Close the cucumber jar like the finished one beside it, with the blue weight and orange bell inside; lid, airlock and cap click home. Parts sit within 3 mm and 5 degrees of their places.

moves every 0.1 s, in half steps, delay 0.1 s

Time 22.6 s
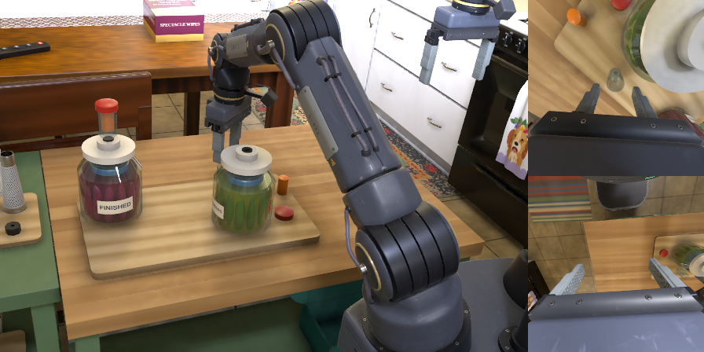C531 R596593507500600500407500463110e664536467 L495654530500600500451500413055e521564463

L500512500501498498500
L502530501
L502544501
L503550500
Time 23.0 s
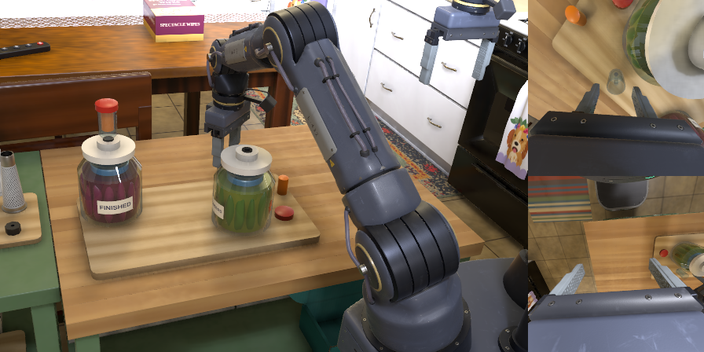C531 R596593507500600500407500463110e664536467 L495659531501600500452501412055e520566465

L501546498
L501536498
L501520498
hold
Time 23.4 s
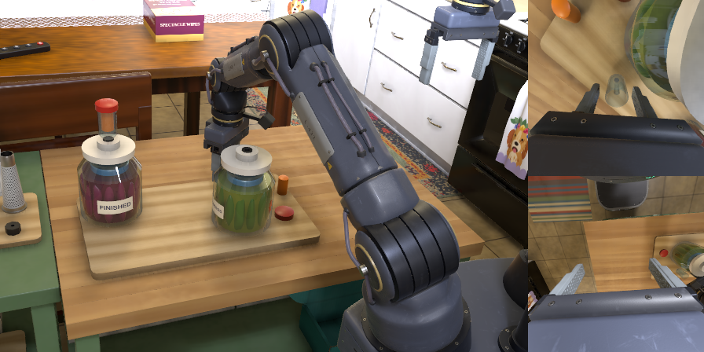C531 R596593507500600500407500463110e664536467 L495667531501600500452501412055e519569467

hold
hold
L501498498
hold
hold
L501496498
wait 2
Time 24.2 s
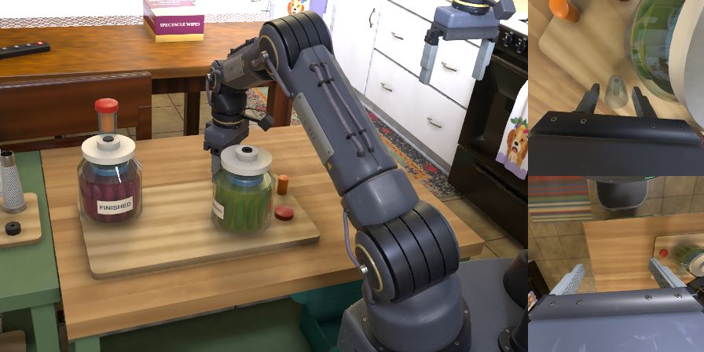C531 R596593507500600500407500463110e664536467 L495667531501600500452501412055e519569467

hold
L501498498500500500460
L501500498500500500460
L501500498500500500460
hold
L501498498500500500461
hold
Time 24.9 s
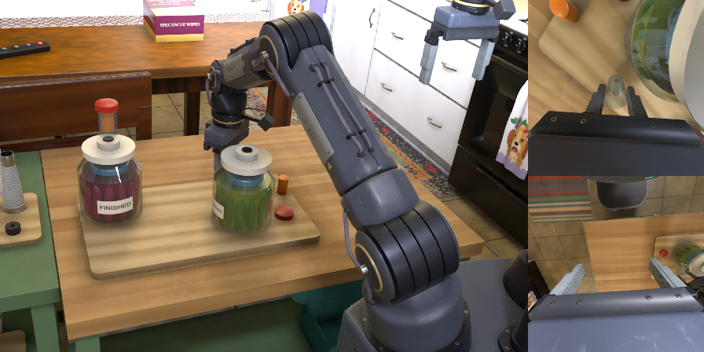C531 R596593507500600500407500463110e664536467 L495667531501600500452501412034e519569467

L501488498
L501470498
L501444498
L502418497
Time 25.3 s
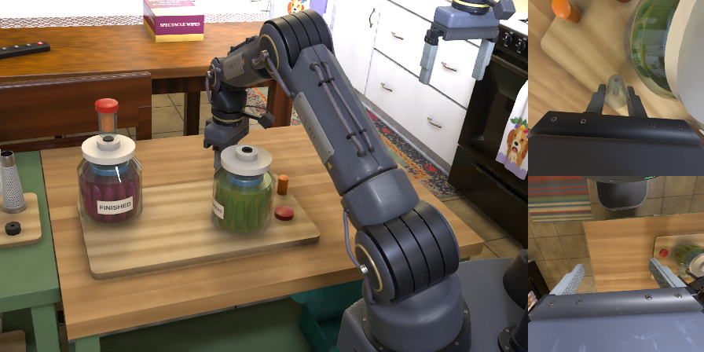C531 R596593507500600500407500463110e664536467 L495663531501600500452500412034e520567465

L503398492
L505390486
L508388479
L512390471
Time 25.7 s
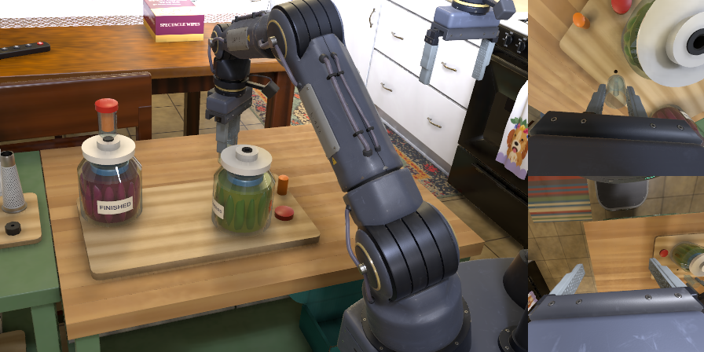C531 R596593507500600500407500463110e664536467 L495646530501600501452501412034e522561460

L516394462
L520404450
L528416433
L533436417
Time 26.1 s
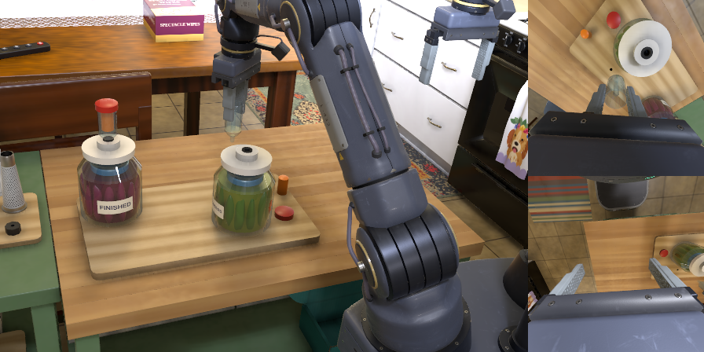C531 R596593507500600500407500463110e664536467 L498624522501600501452501412034e525551450

L532464419
L524496438
L515512464
hold
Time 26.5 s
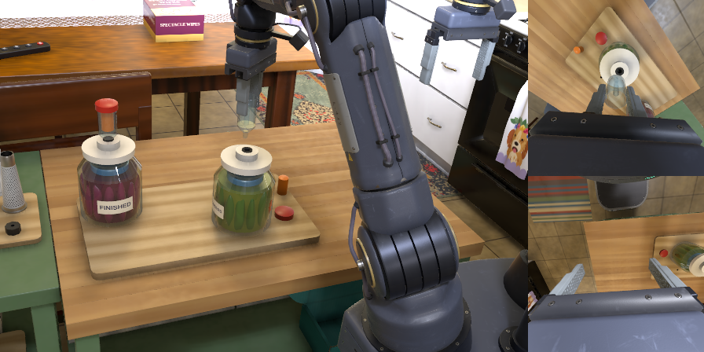C531 R596593507500600500407500463110e663536467 L504616507501600501452501412034e528542434

hold
hold
L502498497
L502504497
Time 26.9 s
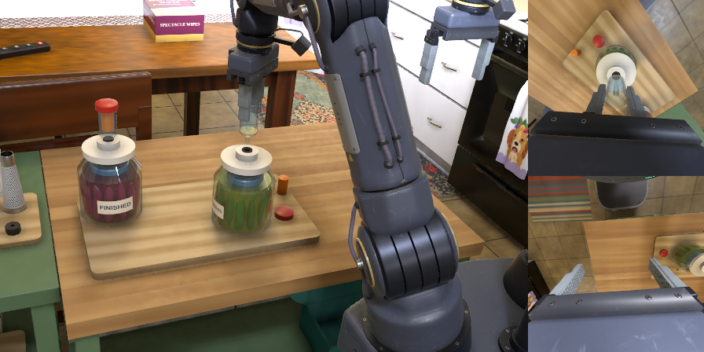C531 R596593507500600500407500463110e663536467 L505618506501600500452501412034e528542433

L504514498502500501500
L504522498
L501524498
L500524497
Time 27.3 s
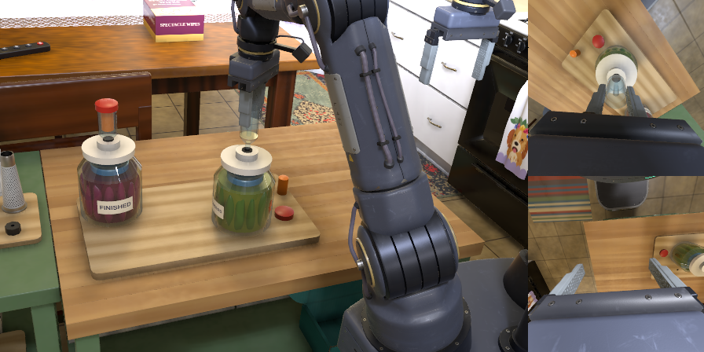C531 R596593507500600500407500463110e663536467 L505622506500600501452501412034e528542433

L501524498
L502522497
L501518498
L502520497
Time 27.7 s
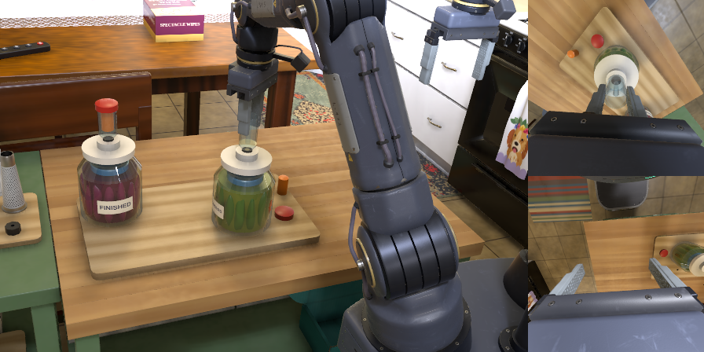C531 R596593507500600500407500463110e663536467 L505625506500600501452501412034e527542434

hold
L502514497
L502500497
L502494497
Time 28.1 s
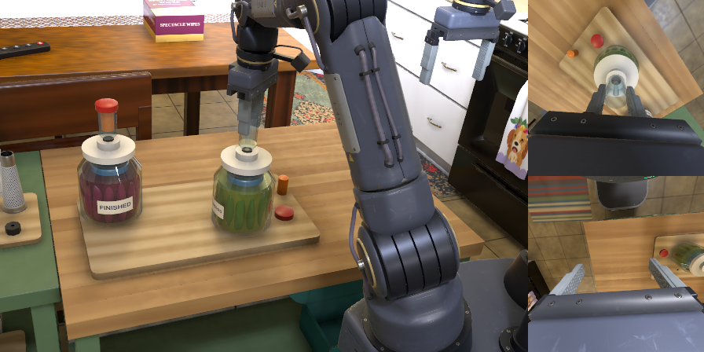C531 R596593507500600500407500463110e663536468 L505625506500600501452501412034e527543434

L502492497
hold
hold
hold
L502492497500500500512
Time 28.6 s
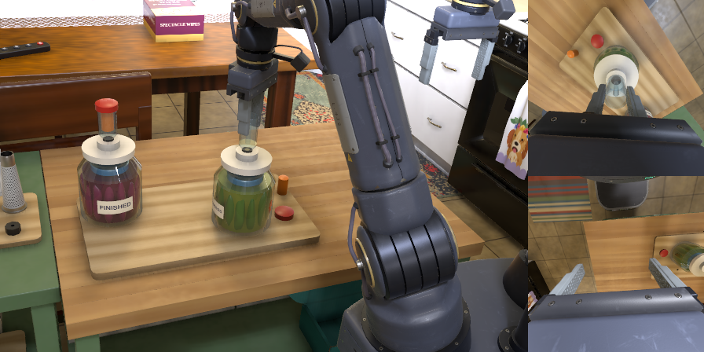C531 R596593507500600500407500463110e664536467 L505625506500600501452501412034e528542434

hold
hold
hold
hold
hold
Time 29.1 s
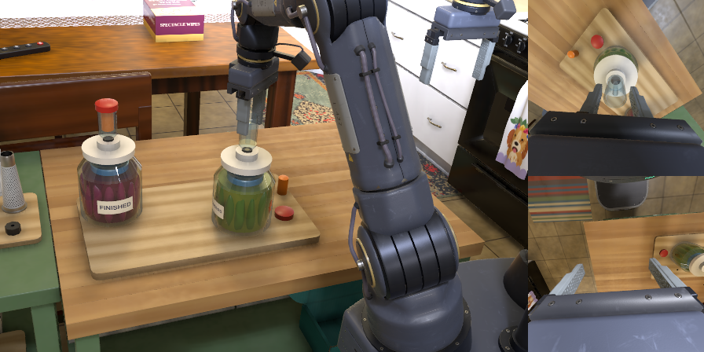C531 R596593507500600500407500463110e664536467 L505624506500600501452501412046e528542433

hold
hold
L501478498
L504456501
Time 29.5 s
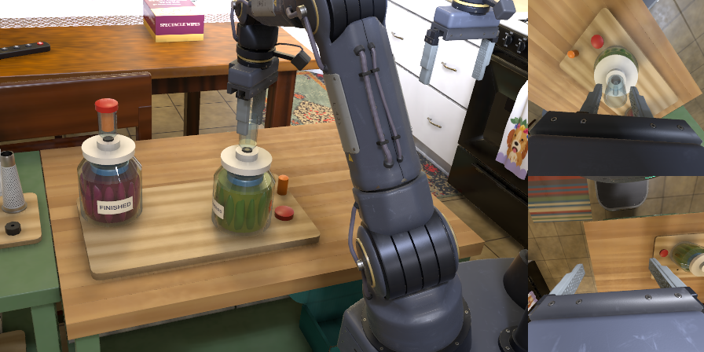C531 R596593507500600500407500463110e663536467 L505624506500600501452501412046e528542433

L515436514502498501500
L527436531500496500495
L545466557500494500500
L560506576500494500500
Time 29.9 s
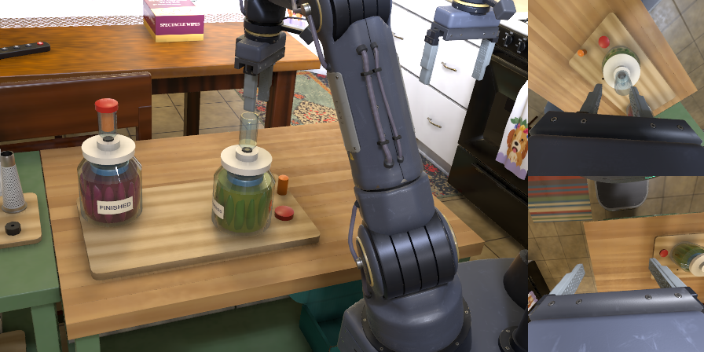C531 R596593507500600500407500463110e663536467 L509612510500600501454501411046e529542434

L564544581500492500500
L559564572500492500500
L548582559500492500500
L540592550502492501500
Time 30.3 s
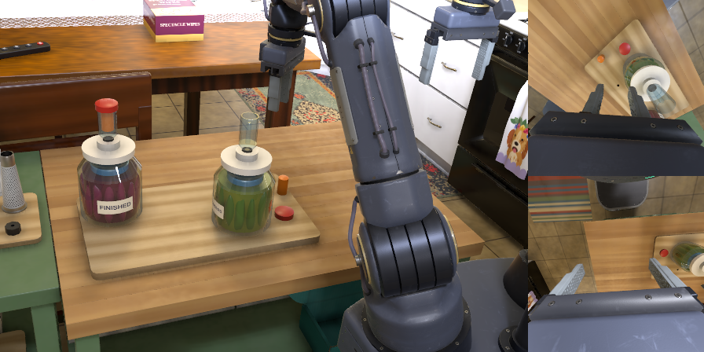C531 R596593507500600500407500463110e663536467 L521621526500600500459500409041e533547448

L531602539502492501500
L525608529500492500500
L517610520501492498500
L510606513503492500500
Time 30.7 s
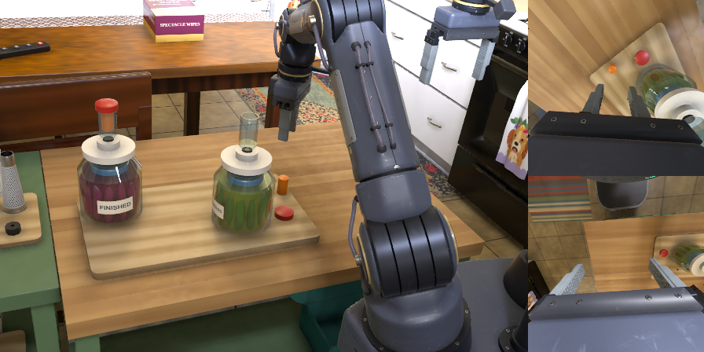C531 R596593507500600500407500463110e664536467 L527643534500600500464499407041e535554460

L505586504502494501500
L503562500500496500500e492528524
L500530500
L500510500
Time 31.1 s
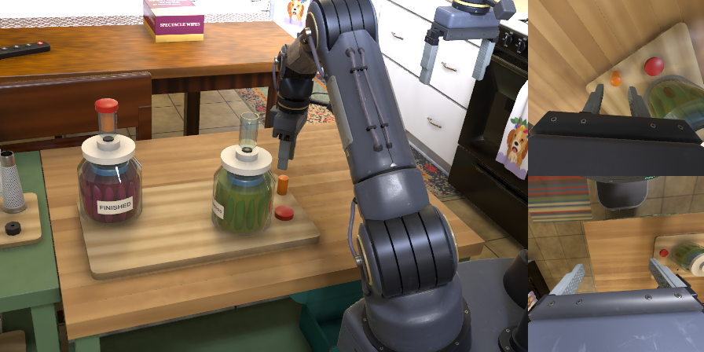C531 R596593507500600500407500463110e664536467 L528660535500600500468500405041e534561468

hold
hold
L502516497
L502534497
L500544497
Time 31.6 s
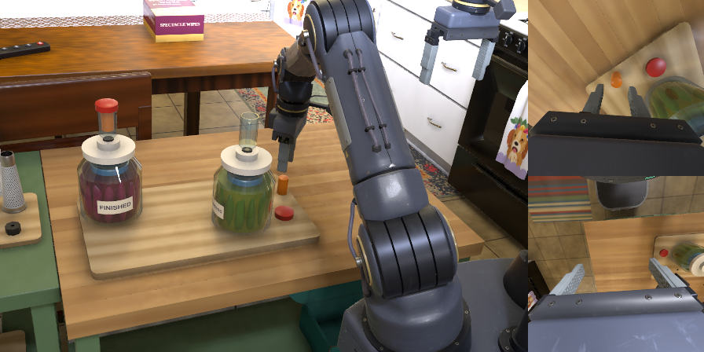C531 R596593507500600500407500463110e664536467 L528662535500600500468500405041e534563469

L500538497
L500524497
hold
hold
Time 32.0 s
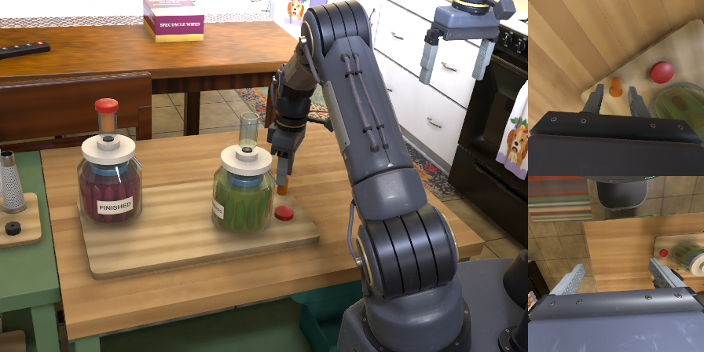C531 R596593507500600500407500463110e664536467 L528669535500600500468500405041e534565471

hold
L501498498502500501460
hold
hold
hold
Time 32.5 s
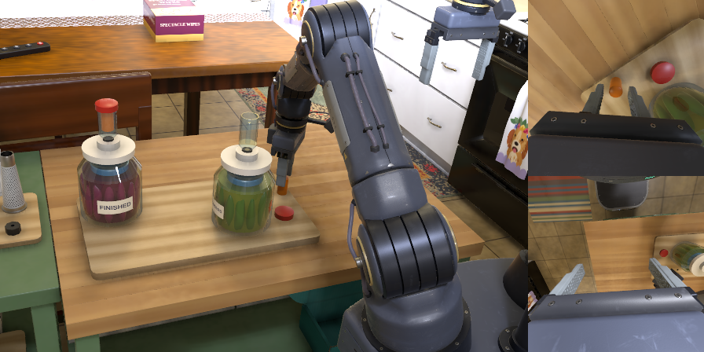C531 R596593507500600500407500463110e664536467 L528669535499600501468500405041e534565471

hold
hold
hold
hold
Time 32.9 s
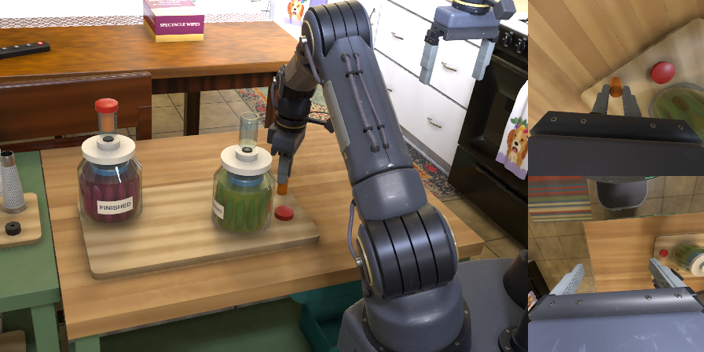C531 R596593507500600500407500463110e664536467 L528669535499600501468500405022e534565471

L501488498
L501472498
L498446496
L496420492
L494402488
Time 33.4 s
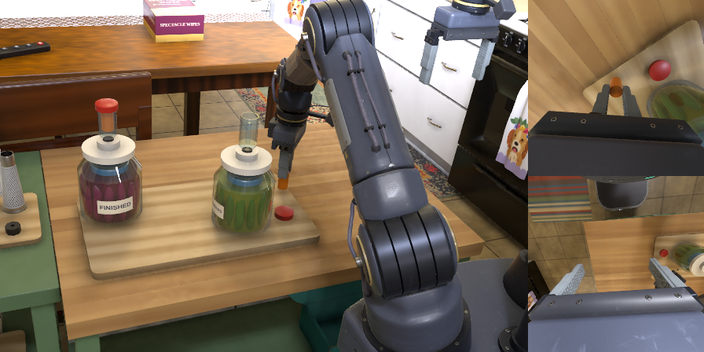C531 R596593507500600500407500463110e664536467 L528664535499600501468500405022e535562469

L490394483
L487398478498500499500
L482398474
L479400469
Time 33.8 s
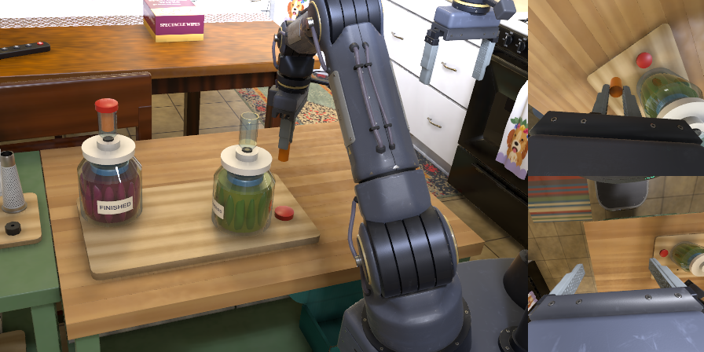C531 R596593507500600500407500463110e664536467 L525641532500600501468501405022e534552457

L475404463
L469406459
L465410453
L461414448
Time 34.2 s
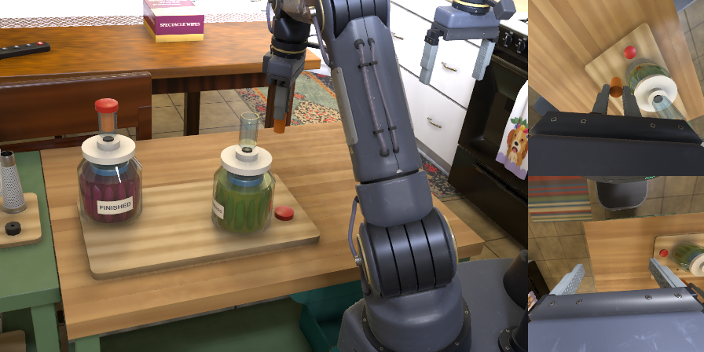C531 R596593507500600500407500463110e664536467 L521623525500600501468501405022e533547449

L459420441
L454434438
L449446434
L458472443
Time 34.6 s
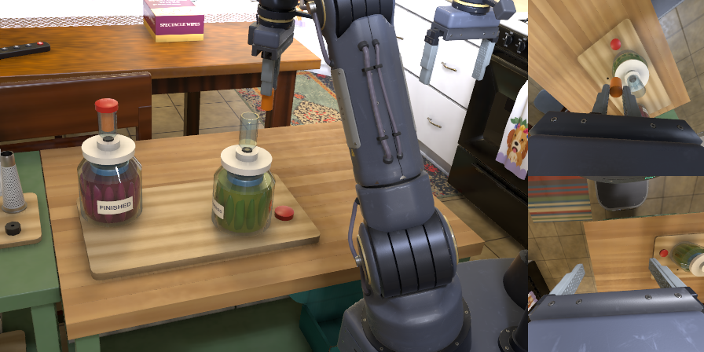C531 R596593507500600500407500463110e663536467 L512607514500600501468501405022e531542438

L473498459
L486512479
L496508492
hold
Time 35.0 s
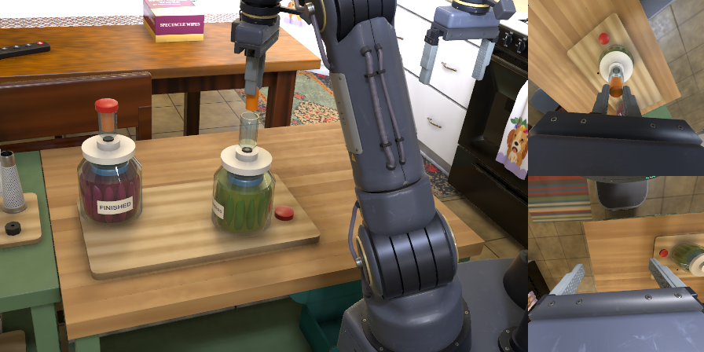C531 R596593507500600500407500463110e663536467 L505605506500600500468500405022e530541431

hold
L503514500
L503530502
L502544501
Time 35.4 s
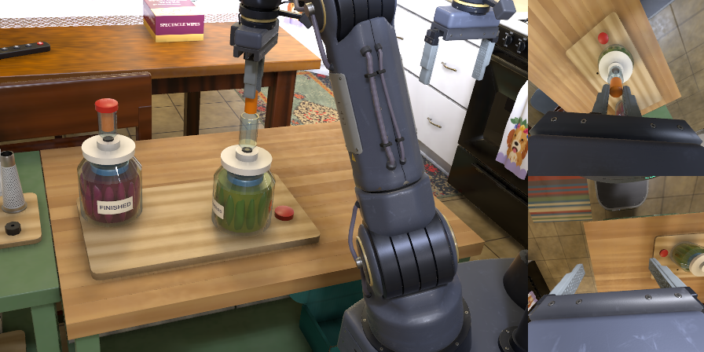C531 R596593507500600500407500463110e663536467 L505608506500600500468500405022e530541431

L501546498
L502540497
L501526498
L501512498
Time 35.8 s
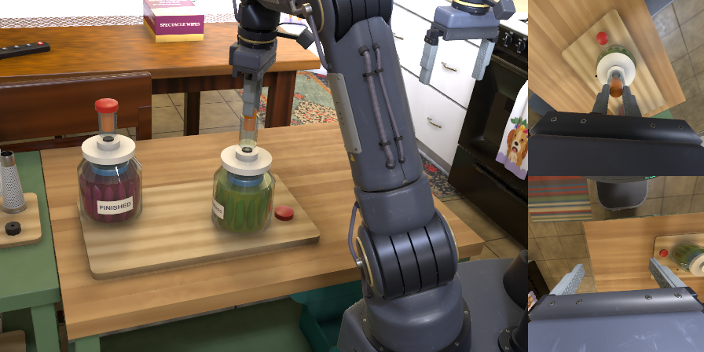C531 R596593507500600500407500463110e663536467 L505617506500600500468500405022e529542433

hold
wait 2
L501498498500500500512
hold
hold
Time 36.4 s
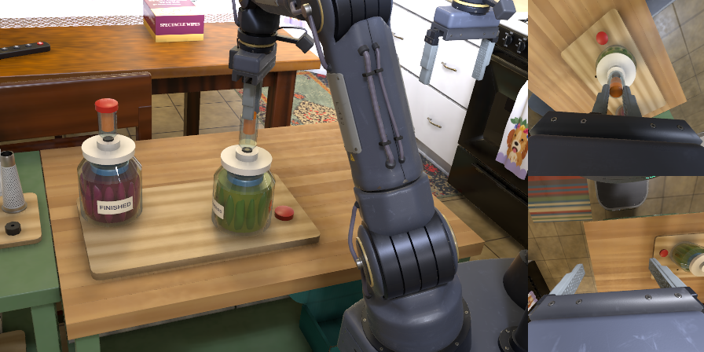C531 R596593507500600500407500463110e663536467 L505617506500600500468500405022e529542433

hold
hold
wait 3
L507484500500496503500
L518474503501492506525
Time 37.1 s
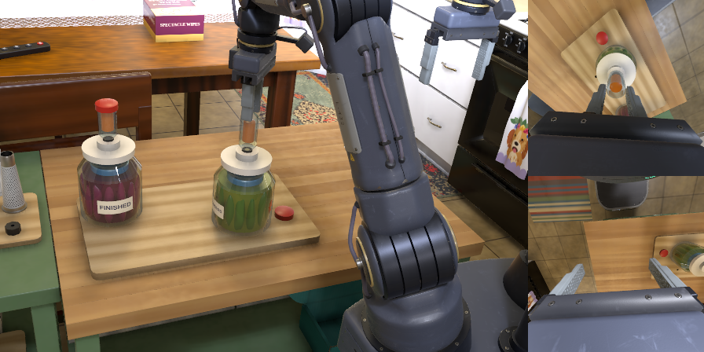C531 R596593507500600500407500463110e663536467 L505617506500600500468500405034e529542433

L542482511500482510500
L566504519500474513500
L573534520501470516500
L564558518502470517500
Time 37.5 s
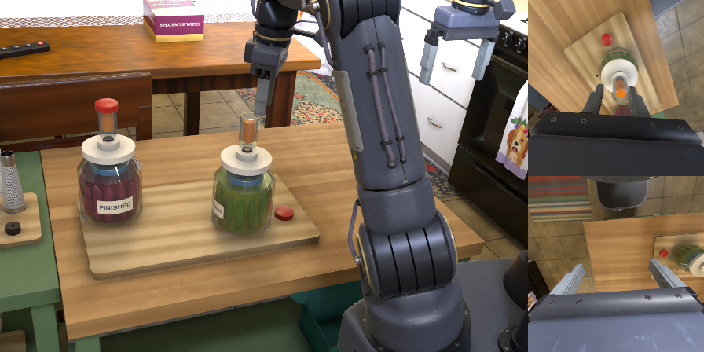C531 R596593507500600500407500463110e663536467 L513615508494600500479499402048e533541433

L549578512501470518500
L538588509502470517500
L528592506502470517500
L522596504502470517500
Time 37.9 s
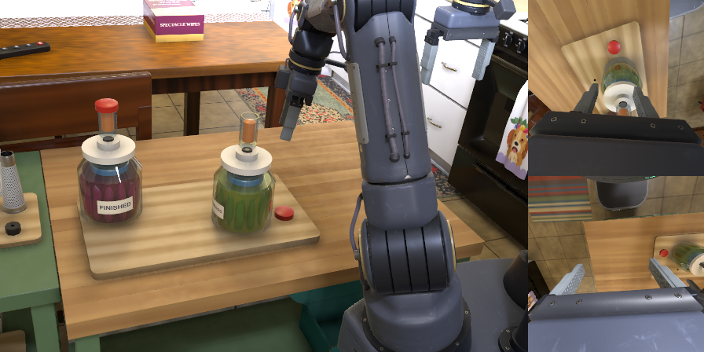C531 R596593507500600500407500463110e663536467 L524632512480598498504498400059e541542444

L515594504500476513500
L512598501501482508500
L507596500
L506594499e505534554
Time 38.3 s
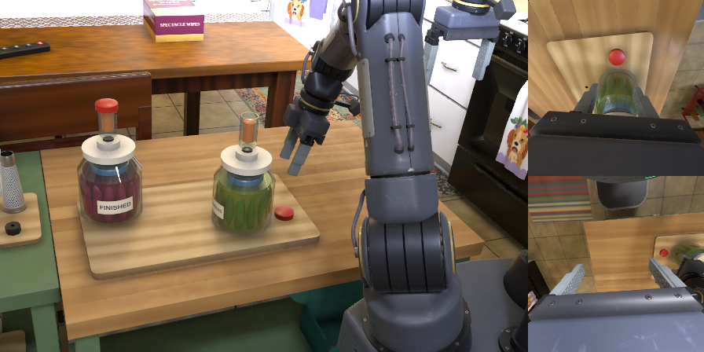C531 R596593507500600500407500463110e663536467 L527652513473596494520499402059e547548456

L503572500
L502550497
L501524498
L500506497
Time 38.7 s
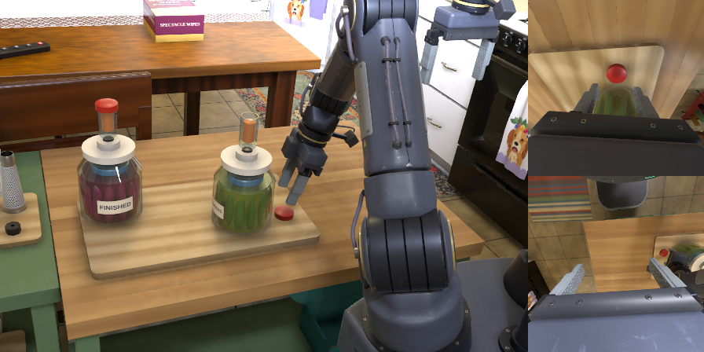C531 R596593507500600500407500463110e664536467 L528666513473596494520500402059e547552462

hold
hold
L501520498
L501540498
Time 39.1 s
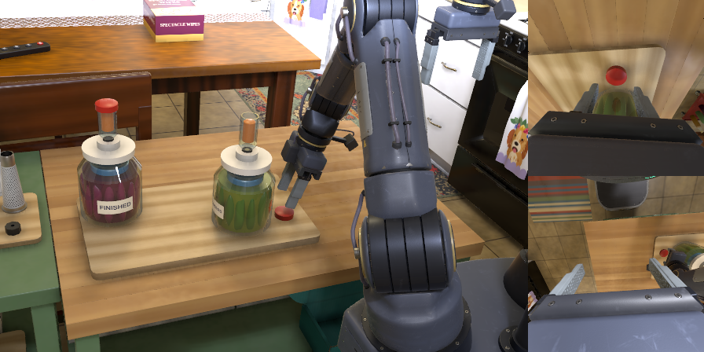C531 R596593507500600500407500463110e664536467 L528667513473596495519500402059e547553464

L500550497
L498542499
L501526498
hold
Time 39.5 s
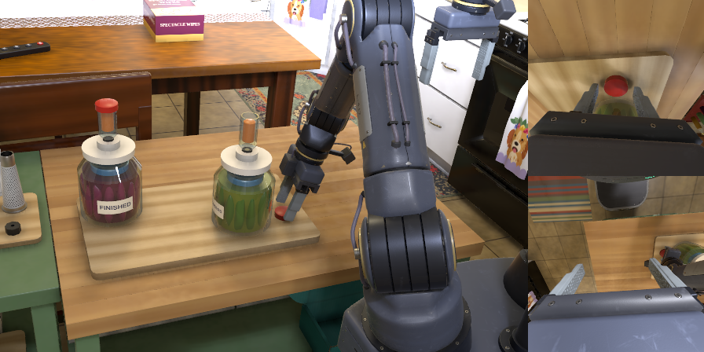C531 R596593507500600500407500463110e663536467 L528675513473596494520500402059e548557468

hold
hold
L501498498500500500460
L501498498500500500460
L501498498500500500460
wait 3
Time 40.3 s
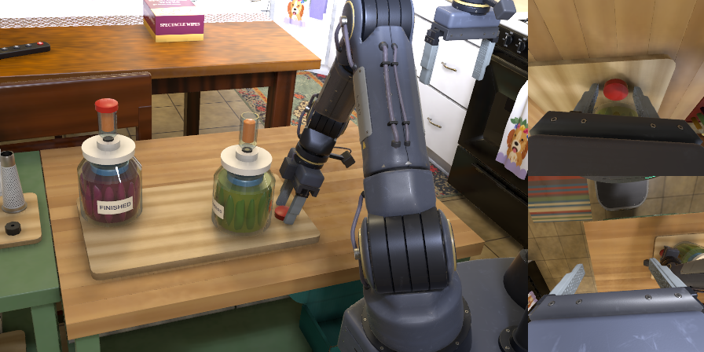C531 R596593507500600500407500463110e664536467 L528677513473596494519500402059e548558469

hold
L498498499501500498460
L498498499501500498460
hold
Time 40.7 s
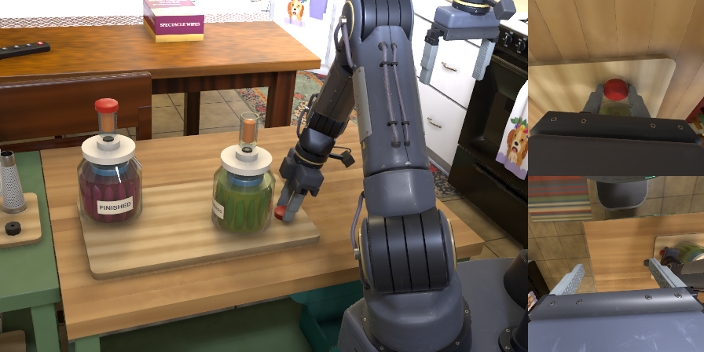C531 R596593507500600500407500463110e664536467 L528676513473596495519500402040e548558469

L501490498
L500474497
L500448497
L500422497
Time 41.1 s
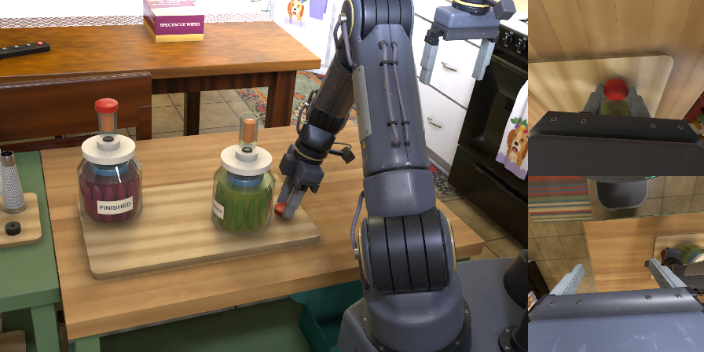C531 R596593507500600500407500463110e664536467 L528673513474596495520500402040e547556467

L498404496
L495394496
L494396495499498502500
L492394497
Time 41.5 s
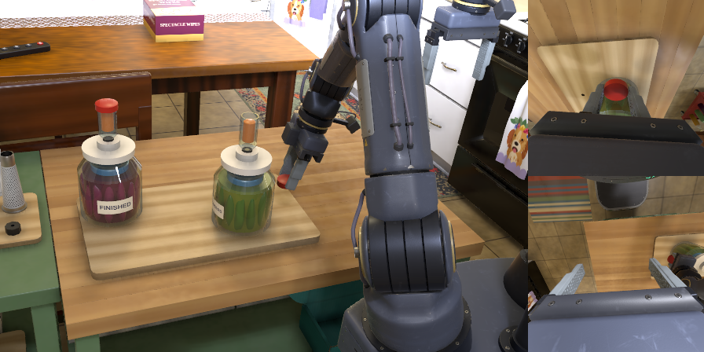C531 R596593507500600500407500463110e664536467 L527651513473596495520500402040e546546454

L489396494
L485396494
L480400493
L477402490
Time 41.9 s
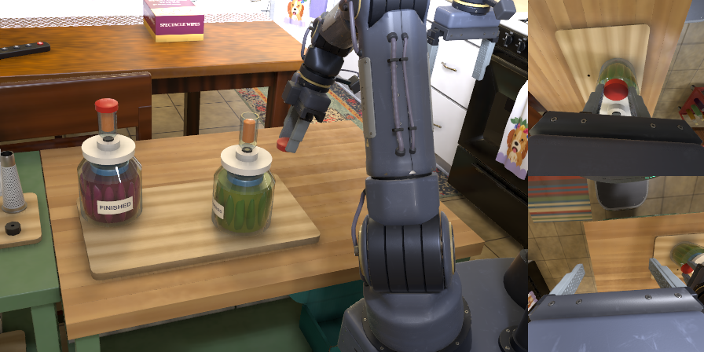C531 R596593507500600500407500463110e663536467 L524630512473596495520500402040e544541443

L468404489
L456406485
L443430479
L429458474
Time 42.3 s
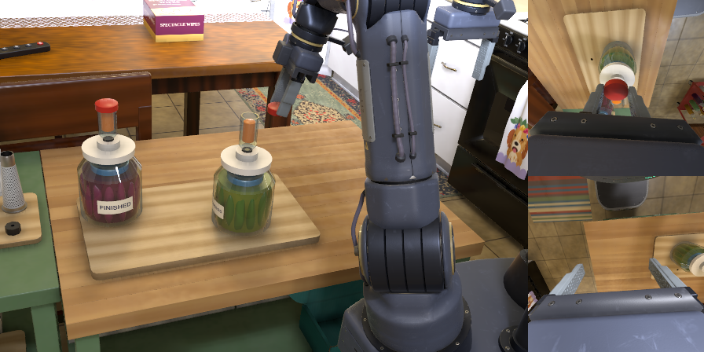C531 R596593507500600500407500463110e663536467 L515611509473596495520500402040e541539436

L434492478
L452516484
L479522492
L494512495
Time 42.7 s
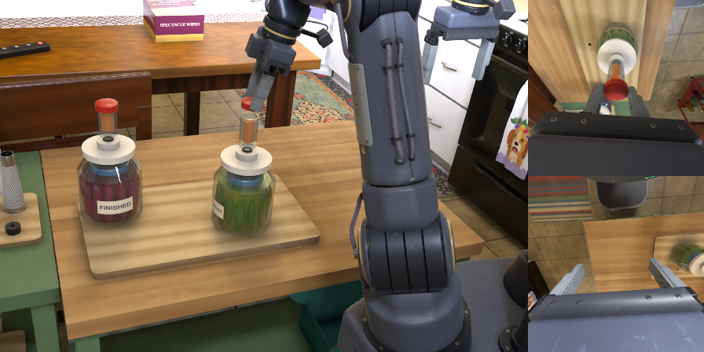C531 R596593507500600500407500463110e663536467 L505612506473596494520500402040e538539434

hold
hold
hold
L503510500
L504522501
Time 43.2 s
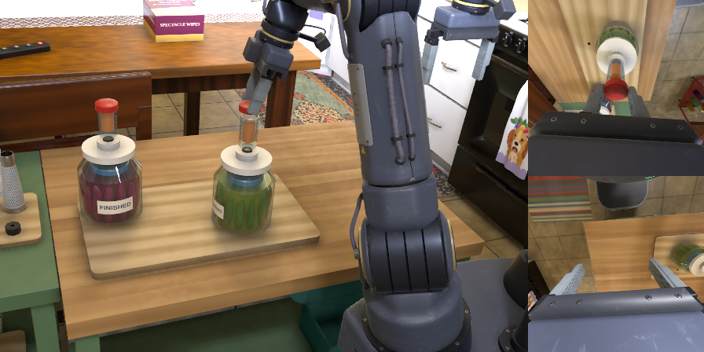C531 R596593507500600500407500463110e663536467 L505613505473596494520500402040e538539434

L503528500
L501526498
L498522499
L498518499
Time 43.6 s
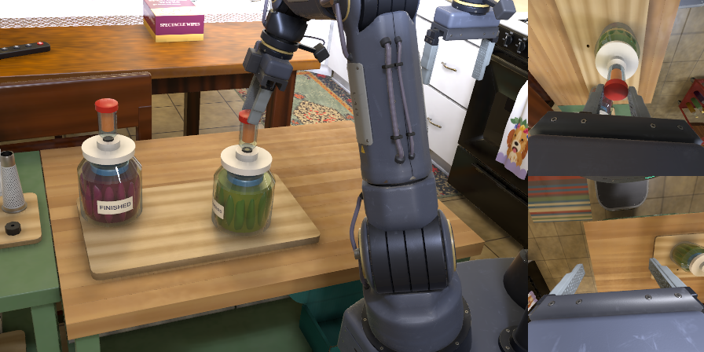C531 R596593507500600500407500463110e663536467 L505619506473596494520500402040e538539436

L498518499
L498516499
L500506497
L501498498
